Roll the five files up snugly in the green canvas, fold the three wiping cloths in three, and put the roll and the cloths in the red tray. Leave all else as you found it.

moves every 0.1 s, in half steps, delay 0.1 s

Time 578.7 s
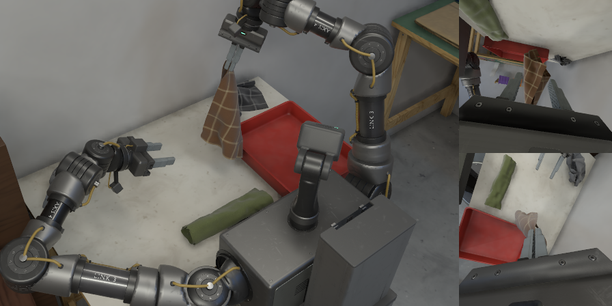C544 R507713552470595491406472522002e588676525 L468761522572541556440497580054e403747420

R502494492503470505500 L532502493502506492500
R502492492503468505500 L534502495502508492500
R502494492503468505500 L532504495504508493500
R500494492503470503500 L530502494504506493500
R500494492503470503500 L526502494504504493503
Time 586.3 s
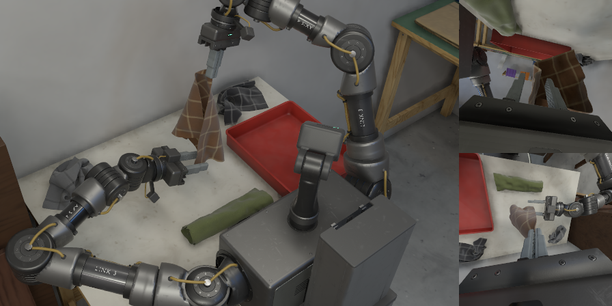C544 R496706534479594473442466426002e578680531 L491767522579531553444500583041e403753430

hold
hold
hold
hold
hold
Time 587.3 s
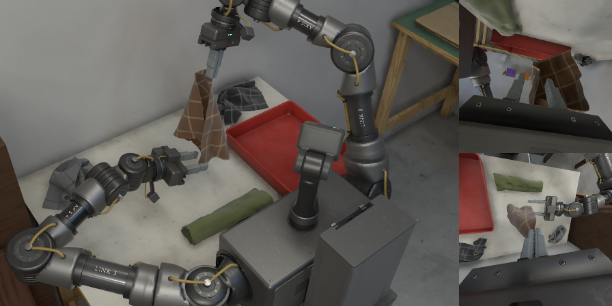C544 R496706534479594473442466426002e578680531 L491767522579531553444500583041e403753430

hold
hold
hold
hold
hold
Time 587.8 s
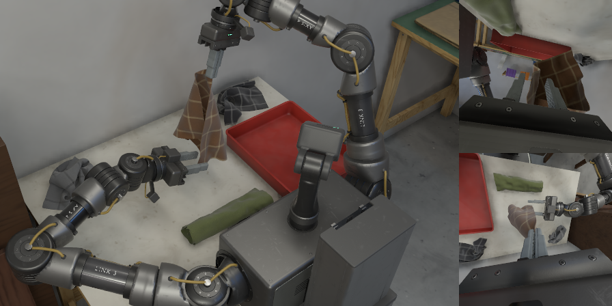C544 R496706534479594473442466426002e578680531 L491767522579531553444500583041e403753430

hold
hold
hold
hold
hold
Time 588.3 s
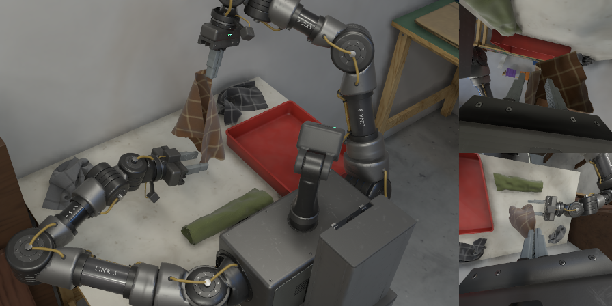C544 R496706534479594473442466426002e578680531 L491767522579531553444500583041e403753430

hold
hold
hold
hold
hold
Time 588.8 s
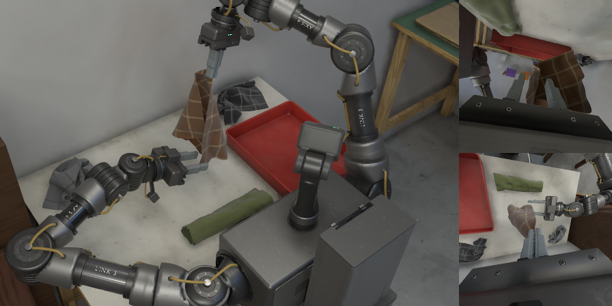C544 R496706534479594473442466426002e578680531 L491767522579531553444500583041e403753430

hold
hold
hold
hold
hold
hold
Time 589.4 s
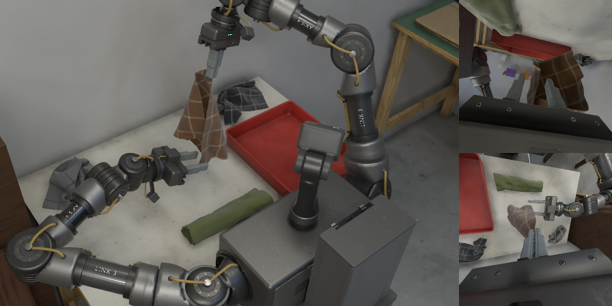C544 R496706534479594473442466426002e578680531 L491767522579531553444500583041e403753430

hold
hold
hold
hold
hold
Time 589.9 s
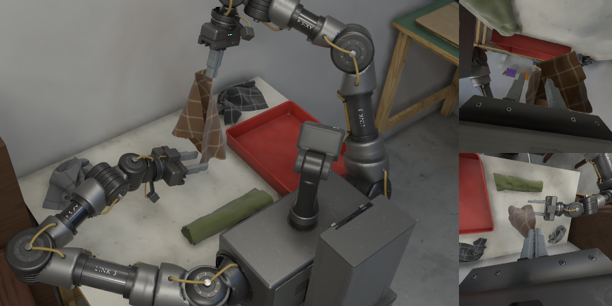C544 R496706534479594473442466426002e578680531 L491767522579531553444500583041e403753430

hold
hold
hold
hold
hold
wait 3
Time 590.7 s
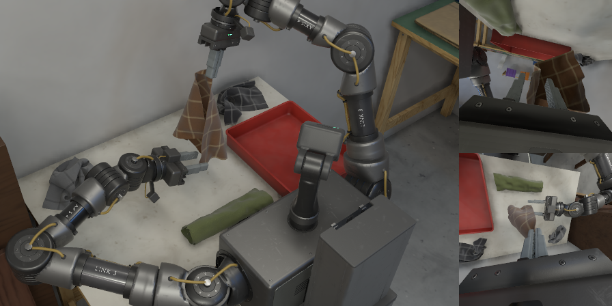C544 R496706534479594473442466426002e578680531 L491767522579531553444500583041e403753430

hold
hold
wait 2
L500500500500500500460
hold
hold
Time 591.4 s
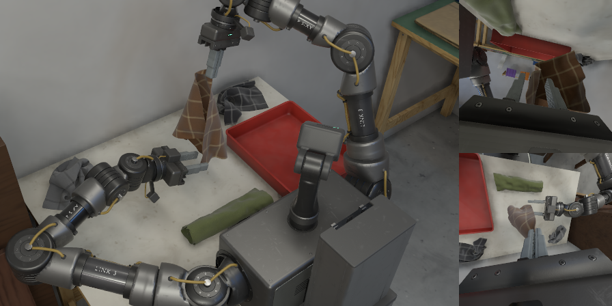C544 R496706534479594473442466426002e578680531 L491767522579531553444500583040e403753430

hold
hold
hold
hold
hold
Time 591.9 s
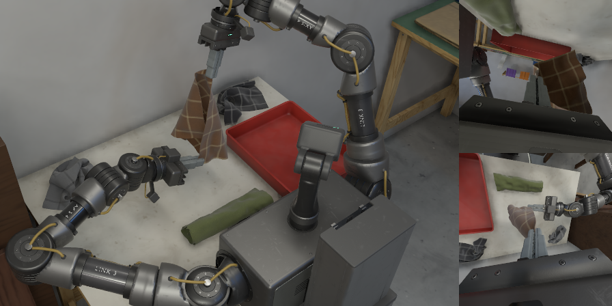C544 R496706534479594473442466426002e578680531 L491767522579531553444500583002e403753430

hold
hold
hold
hold
hold
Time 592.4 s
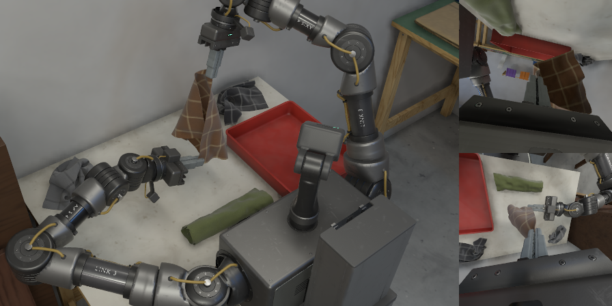C544 R496706534479594473442466426002e578680531 L491767522579531553444500583002e403753430

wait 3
R500500500500506498500 L497498497500500502500
R500500500499514496500 L489496493497498503500
R500500500497522493500 L482492490497498505500
R500502502497528493500 L476490488496496507500
R499502504497532493500 L472488488494496509500
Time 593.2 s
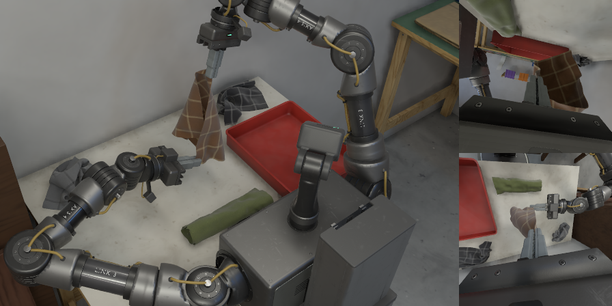C544 R496707535479594474433467433002e578680530 L488766521577534554443500582002e403752428

R499502504496536491500 L472486488494496509500
R499504506494536490500 L470486487493496511500
R498504508494536492500 L470486487491496512500
R498506508492536492500 L470482489491496514500
R498506508492536492500 L469482491491496514500
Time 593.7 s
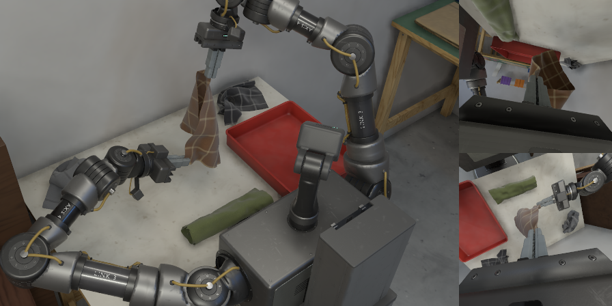C544 R495708536478595476414470459002e578679527 L480763517572544554440500580002e403746423

R498506508492534492500 L469480491490496516500
R496506509492534492500 L467480491490496516500
R496508509489536493500 L467478491490496518500
R498508510489536493500 L469480493490496518500e517450496
R497508512489534493500 L469478493487496520500
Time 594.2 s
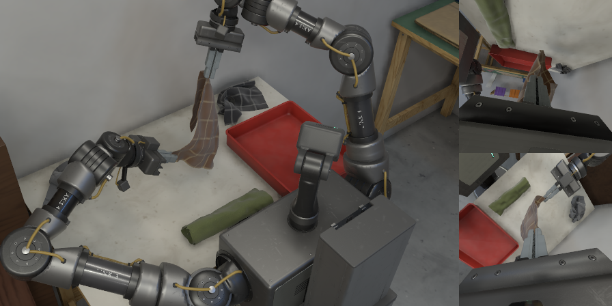C544 R494710538477594475404474490002e577679528 L472758515563558552438498578002e406737420

R497508512489534493500 L466476495487496520500
R497510512487534495500 L466474495487496522500
R497514512484534496500 L466474495487498522500
R499516514484534500500 L468470495485498523500
R499516514483532502500 L468468497484498525500
